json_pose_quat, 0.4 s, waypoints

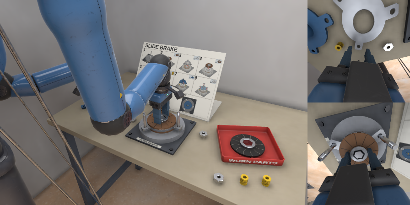R 438 -114 69, 0 0 -100, 99 13 0, 54. L 335 138 52, 0 0 -100, -38 -92 0, 41. Base. Camera -140 -574 586, 65 56 -52, 63 -77 -4
{"right": {"position": [0.438, -0.114, 0.069], "rotation": [0.000, -0.661, -0.751, 0.000], "gripper": 0.054}, "left": {"position": [0.335, 0.138, 0.052], "rotation": [0.000, 0.981, -0.196, 0.000], "gripper": 0.041}, "base": [0.000, 0.000, 0.000]}

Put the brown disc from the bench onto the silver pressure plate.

{"right": {"gripper": 0.064}}
